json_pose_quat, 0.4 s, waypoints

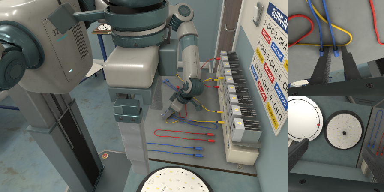R 463 -332 473, 0 0 -100, 0 100 0, 128. L 422 164 17, -48 16 -86, -31 -95 0, 25. Base. Camera 522 -538 720, -22 75 -62, 97 21 -9
{"right": {"position": [0.463, -0.332, 0.473], "rotation": [0.001, 0.000, -1.000, -0.001], "gripper": 0.128}, "left": {"position": [0.422, 0.164, 0.017], "rotation": [0.042, -0.953, 0.151, 0.259], "gripper": 0.025}, "base": [0.000, 0.000, 0.000]}

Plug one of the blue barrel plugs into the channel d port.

{"right": {"rotation": [0.001, 0.000, -1.000, 0.000]}, "left": {"position": [0.421, 0.164, 0.017], "rotation": [0.043, -0.952, 0.154, 0.260], "gripper": 0.000}}
